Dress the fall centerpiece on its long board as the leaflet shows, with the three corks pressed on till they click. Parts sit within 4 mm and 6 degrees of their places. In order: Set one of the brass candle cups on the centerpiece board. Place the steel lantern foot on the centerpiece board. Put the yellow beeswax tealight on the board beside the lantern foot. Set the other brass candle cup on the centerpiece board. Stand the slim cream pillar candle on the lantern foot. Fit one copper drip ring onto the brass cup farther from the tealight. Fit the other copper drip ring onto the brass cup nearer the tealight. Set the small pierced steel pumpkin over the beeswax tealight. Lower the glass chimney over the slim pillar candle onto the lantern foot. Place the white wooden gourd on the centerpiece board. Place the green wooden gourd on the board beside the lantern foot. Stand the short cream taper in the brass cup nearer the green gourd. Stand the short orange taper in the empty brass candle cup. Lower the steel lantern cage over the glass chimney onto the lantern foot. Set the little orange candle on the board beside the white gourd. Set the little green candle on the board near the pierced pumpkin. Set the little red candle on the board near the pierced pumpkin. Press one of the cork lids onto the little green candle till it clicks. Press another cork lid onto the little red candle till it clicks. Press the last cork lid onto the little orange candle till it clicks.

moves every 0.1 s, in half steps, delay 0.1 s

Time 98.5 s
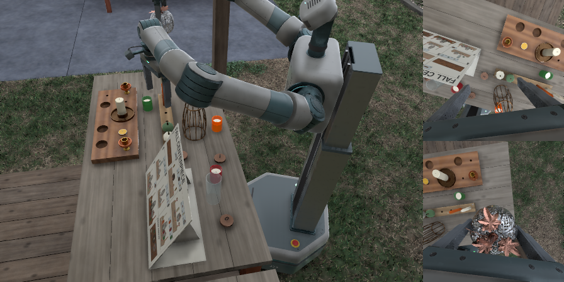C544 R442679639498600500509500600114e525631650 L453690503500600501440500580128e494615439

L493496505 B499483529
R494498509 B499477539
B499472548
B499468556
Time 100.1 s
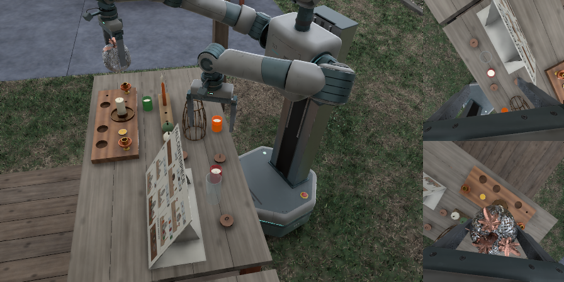C544 R404680552499600499438500579114e459629627 L506690461500600500401500517128e582613441

B500470552
B500475544
B499481534
B499487524
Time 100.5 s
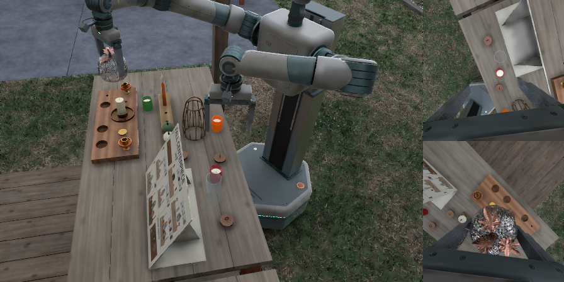C544 R405680533499600499427500569114e448629616 L519690458500600500400500502128e600613450

B499492514
hold
R500496507
hold
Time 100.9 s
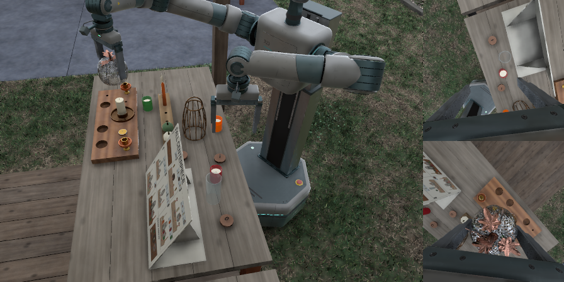C544 R406679529499600499425500566114e445628613 L523690457500600500400500499128e606613454

hold
hold
R497518507 L528500505499500498500
R491542504 L555502505
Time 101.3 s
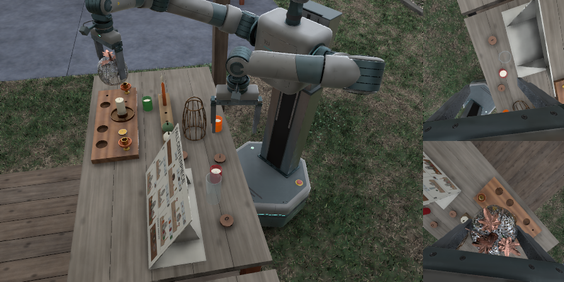C544 R406679529499600499425500566114e445628613 L523690457500600500400500499128e605613454

R485576503502500499500 L584510505500500500500
R484598502 L598516507
R487616502 L605530507e618578456
R488622504 L605542510e616584460
